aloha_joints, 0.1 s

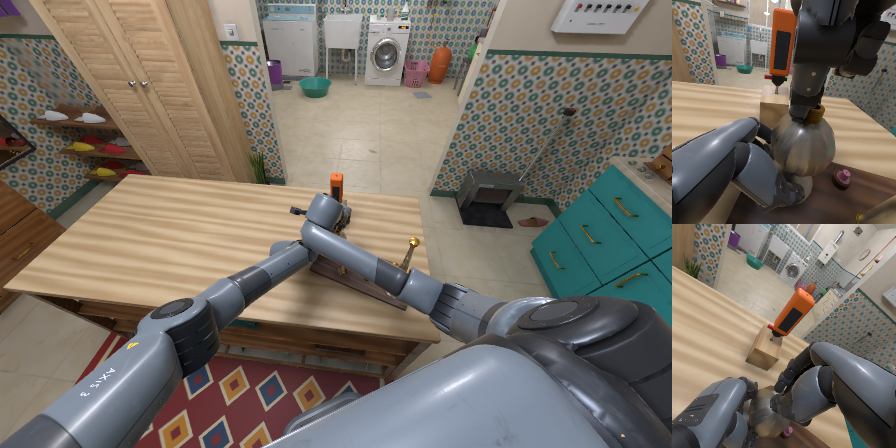R joints 20 23 -34 94 -6 -91 81, 585 -205 138, 0 1 -100, 72 -70 0, 6, tips 21 35 123, 24 55 124, 6 59 125, -13 41 62. L joints 55 -2 -81 37 93 -12 29, 581 -199 29, -25 -64 -72, -95 29 6, 23, tips 22 -18 124, 26 -71 125, 6 -44 67, -13 -42 60. Torso joints 782. Base. Camera 118 -25 738, 61 -24 -75, -37 -93 0
[0.967, -0.037, -1.418, 0.644, 1.615, -0.202, 0.500, 0.24, 0.022, -0.018, 0.124, 0.026, -0.071, 0.125, 0.006, -0.044, 0.067, -0.013, -0.042, 0.060, 0.344, 0.395, -0.595, 1.641, -0.110, -1.586, 1.414, 0.06, 0.021, 0.035, 0.123, 0.024, 0.055, 0.124, 0.006, 0.059, 0.125, -0.013, 0.041, 0.062, 0.782, 0.000, 0.000, 0.000]

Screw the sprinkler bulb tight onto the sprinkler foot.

[0.956, -0.104, -1.324, 0.519, 1.682, -0.264, 0.329, 0.09, 0.018, -0.025, 0.123, 0.026, -0.069, 0.125, 0.006, -0.044, 0.067, -0.013, -0.042, 0.059, 0.344, 0.399, -0.593, 1.628, -0.101, -1.576, 1.405, 0.03, 0.018, 0.037, 0.123, 0.024, 0.055, 0.124, 0.006, 0.057, 0.125, -0.013, 0.041, 0.062, 0.781, 0.000, 0.000, 0.000]
